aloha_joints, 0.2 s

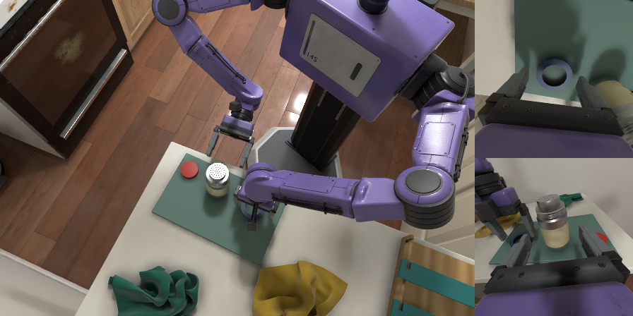R joints 82 43 41 130 -70 91 96, 432 -85 92, 90 40 -18, 40 -92 0, 94. L joints 103 21 53 98 81 67 73, 471 70 50, 1 0 -100, 36 -93 0, 94. Torso joints 773. Base. Camera 713 192 992, -31 -26 -92, -69 72 3
[1.799, 0.366, 0.932, 1.708, 1.410, 1.170, 1.273, 1.00, 1.433, 0.748, 0.710, 2.262, -1.215, 1.591, 1.674, 1.00, 0.773, 0.000, 0.000, 0.000]

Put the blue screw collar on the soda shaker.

[1.783, 0.359, 0.928, 1.698, 1.404, 1.159, 1.281, 1.00, 1.434, 0.748, 0.710, 2.262, -1.215, 1.591, 1.674, 1.00, 0.773, 0.000, 0.000, 0.000]
